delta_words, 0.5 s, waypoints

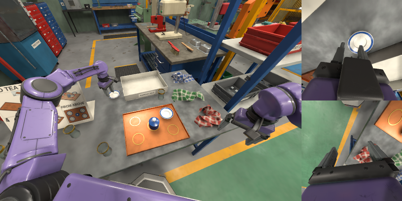R 347 404 178, 0 100 0, -80 0 59, 94. L -313 534 560, 0 100 0, 37 0 93, 43. Base. Head 10 48. Camera 1396, 0 74 67, 100 0 0

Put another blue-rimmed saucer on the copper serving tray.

L left 2 down 45 away 1 tipaway 0 B500500500
